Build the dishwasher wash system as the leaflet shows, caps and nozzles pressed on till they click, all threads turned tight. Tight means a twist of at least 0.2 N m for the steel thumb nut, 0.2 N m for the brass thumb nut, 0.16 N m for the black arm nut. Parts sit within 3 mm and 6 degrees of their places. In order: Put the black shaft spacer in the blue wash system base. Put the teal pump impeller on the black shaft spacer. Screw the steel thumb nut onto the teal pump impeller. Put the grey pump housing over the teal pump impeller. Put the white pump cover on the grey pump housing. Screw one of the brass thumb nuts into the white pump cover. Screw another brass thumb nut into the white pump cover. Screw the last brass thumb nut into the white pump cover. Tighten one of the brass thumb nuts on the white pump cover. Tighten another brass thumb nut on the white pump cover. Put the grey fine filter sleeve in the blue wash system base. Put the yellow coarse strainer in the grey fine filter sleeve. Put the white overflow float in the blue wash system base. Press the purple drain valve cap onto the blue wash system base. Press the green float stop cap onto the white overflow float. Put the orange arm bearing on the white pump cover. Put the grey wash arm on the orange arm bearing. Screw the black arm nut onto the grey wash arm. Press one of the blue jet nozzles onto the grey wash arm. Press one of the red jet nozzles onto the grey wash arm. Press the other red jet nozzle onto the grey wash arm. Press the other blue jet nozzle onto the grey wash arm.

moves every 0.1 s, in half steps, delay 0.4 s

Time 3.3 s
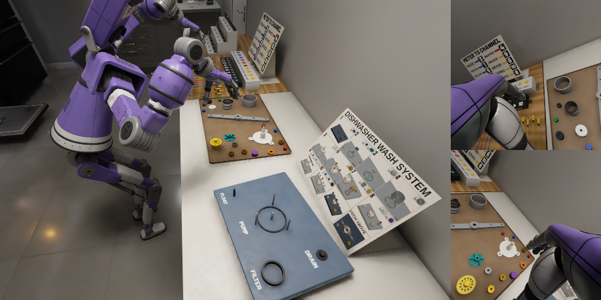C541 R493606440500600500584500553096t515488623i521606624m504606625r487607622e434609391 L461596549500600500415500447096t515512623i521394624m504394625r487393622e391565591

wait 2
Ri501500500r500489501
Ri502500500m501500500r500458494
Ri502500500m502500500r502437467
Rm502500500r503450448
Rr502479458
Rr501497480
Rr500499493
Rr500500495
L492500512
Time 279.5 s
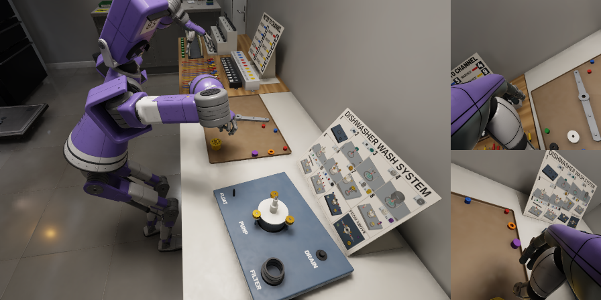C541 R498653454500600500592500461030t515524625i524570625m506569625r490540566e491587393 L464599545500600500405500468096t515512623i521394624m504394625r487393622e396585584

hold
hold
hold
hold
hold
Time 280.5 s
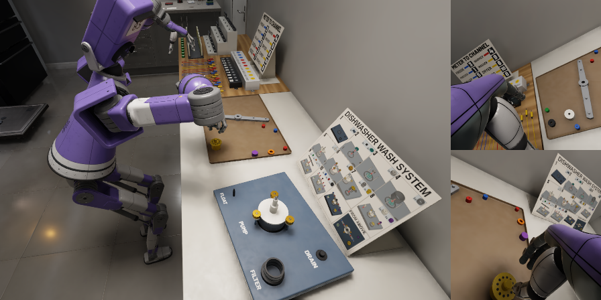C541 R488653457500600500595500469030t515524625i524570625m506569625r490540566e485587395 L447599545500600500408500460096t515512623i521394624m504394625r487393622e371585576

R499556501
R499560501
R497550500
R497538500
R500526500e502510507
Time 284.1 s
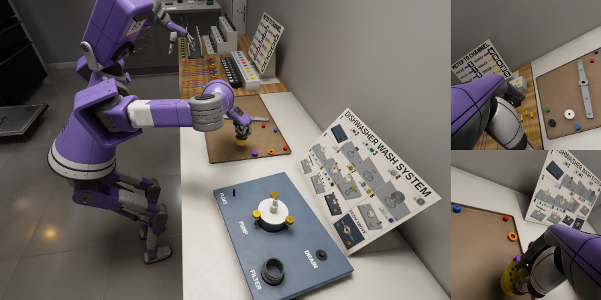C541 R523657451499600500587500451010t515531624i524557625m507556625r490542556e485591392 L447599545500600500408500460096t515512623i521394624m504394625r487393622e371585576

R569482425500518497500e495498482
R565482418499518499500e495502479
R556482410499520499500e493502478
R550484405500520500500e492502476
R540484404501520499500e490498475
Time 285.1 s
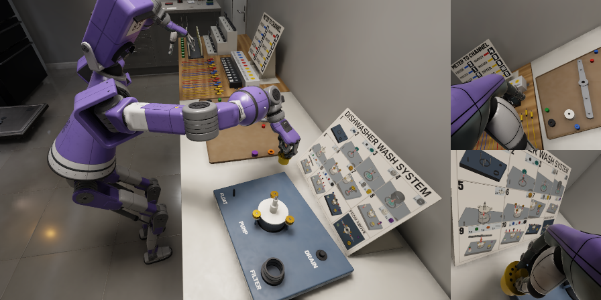C541 R558648408500600500565500424010t515531624i524557625m507556625r490542556e481591381 L447599545500600500408500460096t515512623i521394624m504394625r487393622e371585576

R490482394499524499500e478492464
R483482396499524499500
R473482398500526500500
R467484401500528500500
R459482402500530500500
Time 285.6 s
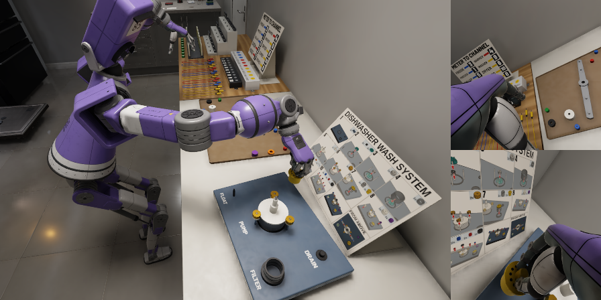C541 R559643380500600500547500412010t515531624i524557626m507556625r490543556e477591372 L447599545500600500408500460096t515512623i521394624m504394625r487393622e371585576

R454484405499530501500
R447488410499532501500
R444492413500534500500
R443494417500536500500
R445494424499538501500
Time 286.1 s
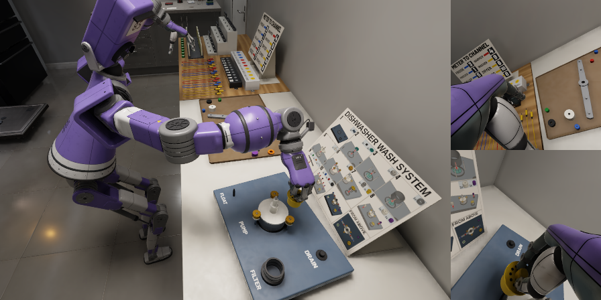C541 R549639353500600500522500402010t515531624i524557626m507556625r490543556e469592360 L447599545500600500408500460096t515512623i521394624m504394625r487393622e371585576

R449494428499536501500
R456494432500536500500e485498490
R465498428500536500500
R478500435499534501500
R491512444499528501500
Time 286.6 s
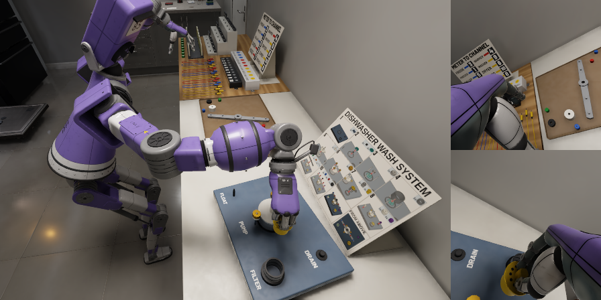C541 R535637333500600500492500400010t515531624i524557626m507556625r490543556e462594353 L447599545500600500408500460096t515512623i521394624m504394625r487393622e371585576

R505518456497518500500
R506514476497508500500
R502504491
hold
hold
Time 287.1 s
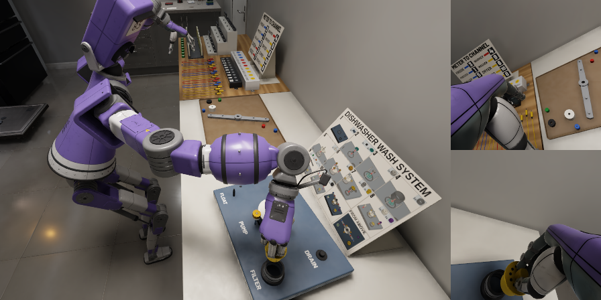C541 R529638314500600500462500407010t516531624i524557626m507556625r490543556e465594356 L447599545500600500408500460096t515512623i521394624m504394625r487393622e371585576

R501518493510500495500
R501536487521500492500
R498538487524500492500
R500530494518500492500
R499524499511500494500
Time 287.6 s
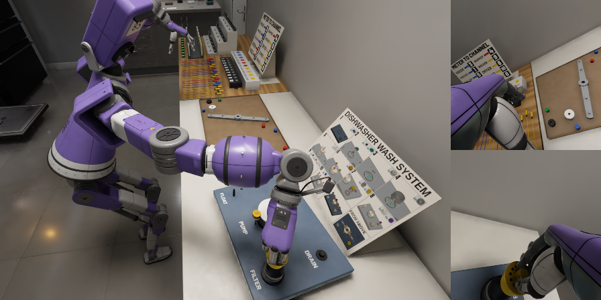C541 R529639313500600500461501408010t516531624i524557626m507556625r490543556e466594356 L447599545500600500408500460096t515512623i521394624m504394625r487393622e371585576

R499520499
R498510496
R498502496
R497500495
R498500496499500501500
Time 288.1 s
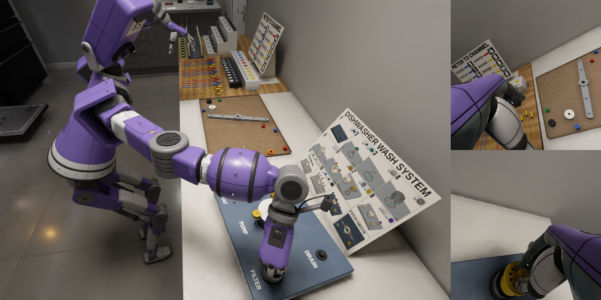C541 R529648312507598516462518409010t516531624i524557626m507556625r490543556e465597355 L447599545500600500408500460096t515512623i521394624m504394625r487393622e371585576

R501502501490500505500
R505502510482500508500
R506502514479500508500
R506502514481500507500
R503504511488500505500
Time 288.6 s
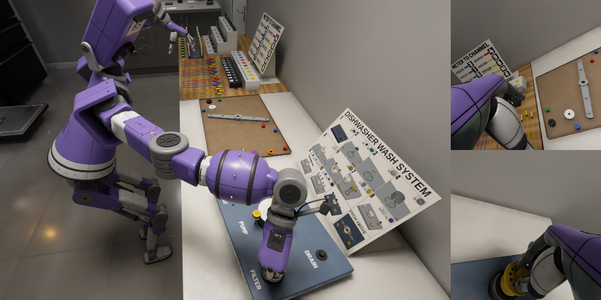C541 R529649311506599514462515409010t516531624i524557626m507556625r490543556e465598355 L447599545500600500408500460096t515512623i521394624m504394625r487393622e371585576

R500506506
R501506501
hold
R500500500
hold
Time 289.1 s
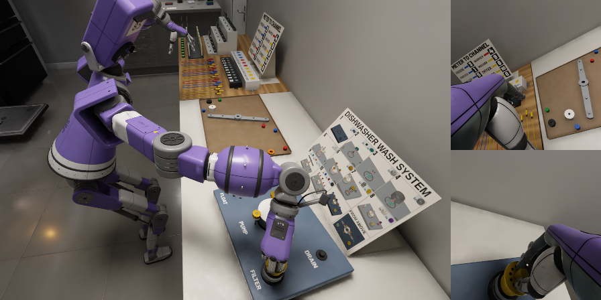C541 R530650313500600500461500408010t516531624i524557626m507556625r490543556e466598357 L447599545500600500408500460096t515512623i521394624m504394625r487393622e371585576

R500500500
R500510500
R500522500
R500528500
R500528500
R500520500
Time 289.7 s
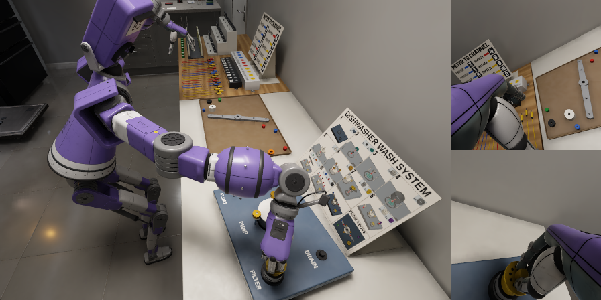C541 R530651313500600500461500408010t516531624i524557626m507556625r490543556e466599357 L447599545500600500408500460096t515512623i521394624m504394625r487393622e371585576

R500510500
R500504500
hold
hold
hold
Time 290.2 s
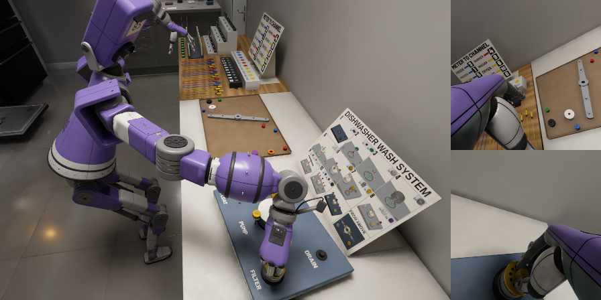C541 R530657313500600500461500408010t516531624i524557626m507556625r490543556e467601357 L447599545500600500408500460096t515512623i521394624m504394625r487393622e371585576

Rt502510498i499494498m499496499
Rt501504499i500498499m500498499
Rt500499500i500501500m500501500
hold
Rt500498500i500502500m500502500
Rt500498500i500503500m500503500
Rt500495500i500507500m500507500r500500501
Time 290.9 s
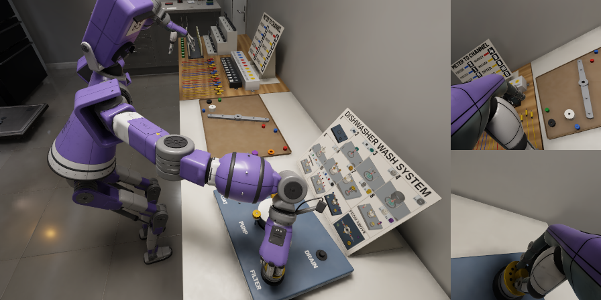C541 R530657313500600500461500408011t516530624i524557625m507556625r490543556e467601357 L447599545500600500408500460096t515512623i521394624m504394625r487393622e371585576

Rt500489500i500515500m500513500r500498505
Rt500482499i501522499m500517500r500497506
Rt500484499i500523498m500516500r500498507
Rt500492500i499512499r500499505
Rt500500501i499500500
Rt500503500i500495501r500500502
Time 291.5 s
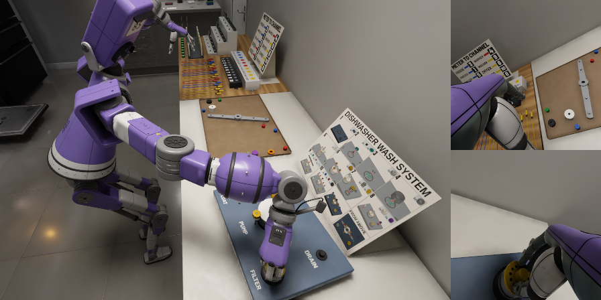C541 R530657313500600500461500408038t515518624i524573625m507571625r490541560e467601357 L447599545500600500408500460096t515512623i521394624m504394625r487393622e371585576

R500498500t500503500
R500496500i500498501
R502478504
R502458510500496500500e491478492
R509460529500482500500
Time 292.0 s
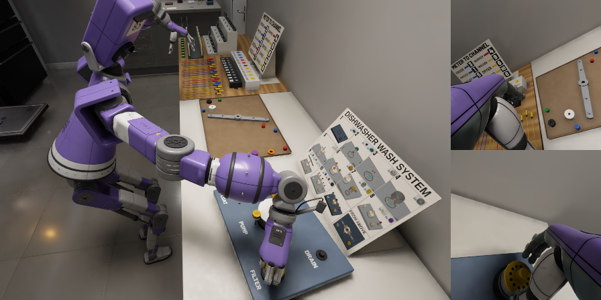C541 R530657313500600500461500408053t515513624i524581625m507580625r490540566e467601357 L447599545500600500408500460096t515512623i521394624m504394625r487393622e371585576

R518476546499470501500
R530488556499464501500
R537494560500464500500
R543498566501462499500
R542500567500462500500
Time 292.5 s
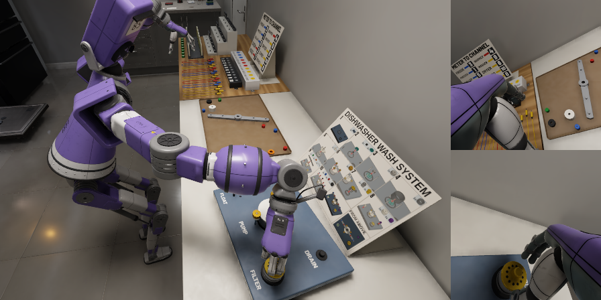C541 R532649319500600500473500404052t515513624i524580626m507580625r490540566e464597354 L447599545500600500408500460096t515512623i521394624m504394625r487393622e371585576

R544500574500460500500
R543500578501462501500e514490515
R543500584503462500500e518488519
R543500590501460499500e520492520
R541502595500462500500e523496523
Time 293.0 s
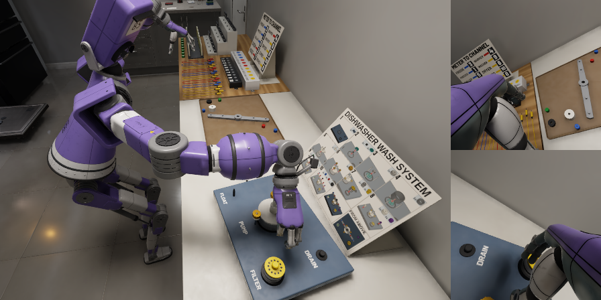C541 R542649335500600499504499400052t515513624i524580626m507580625r490540566e464597355 L447599545500600500408500460096t515512623i521394624m504394625r487393622e371585576

R540502600500462500500e526494528
R537502606500462500500e525494533
R532504606501464499500e525494533
R528504610501466499500e526496534
R523504609500468500500e526496537
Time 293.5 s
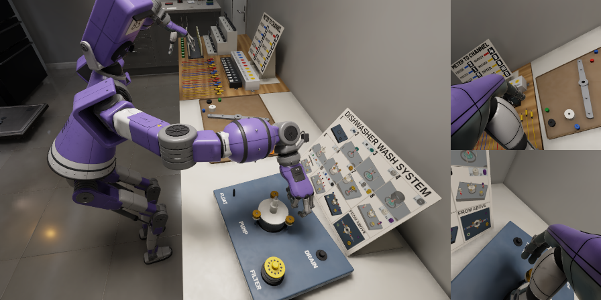C541 R554649362500600500543500410052t515513624i524580626m507580625r490540566e471595362 L447599545500600500408500460096t515512623i521394624m504394625r487393622e371585576

R518504609500468500500e526496540
R515504610501470499500e522494541
R511504611503470500500e522494544
R506504610501470501500e521496546
R501504610500470500500e521496546
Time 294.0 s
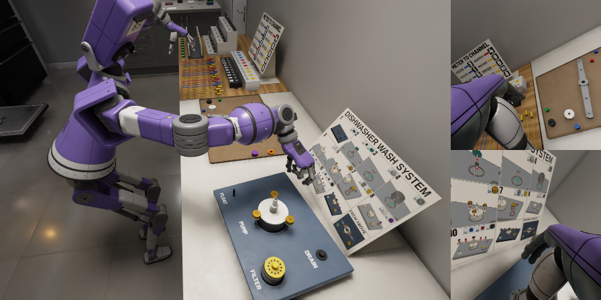C541 R561650388500600499567499426052t515513624i524580626m507580625r490540566e477594371 L447599545500600500408500460096t515512623i521394624m504394625r487393622e371585576

R496504612500472500500
R492504611500472500500
R488504613501472499500
R484504611501472499500
R479504607500474500500e510496549
